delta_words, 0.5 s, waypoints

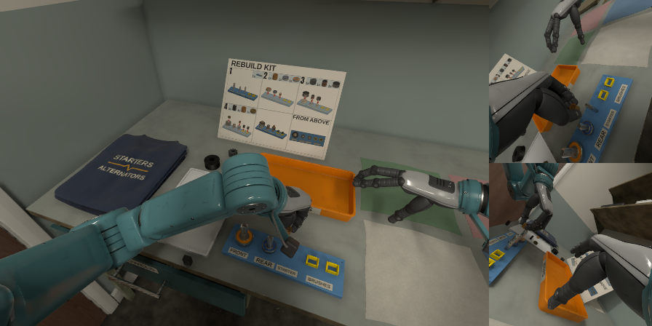R 295 405 336, -49 82 31, -69 -57 44, 96, tips 15 -12 123, 21 106 124, 4 106 125. L 91 424 275, 0 100 0, -75 0 -67, 10, tips 16 -33 124, 21 -58 126, 4 -57 125. Base. Head 20 41. Camera 544, 0 66 75, 100 0 0

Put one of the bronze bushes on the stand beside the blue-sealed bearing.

R right 0t500500500i500500500 L right 20 down 18 near 4 ccw 2 close 10t501490497i500507498m500502500 B500500500
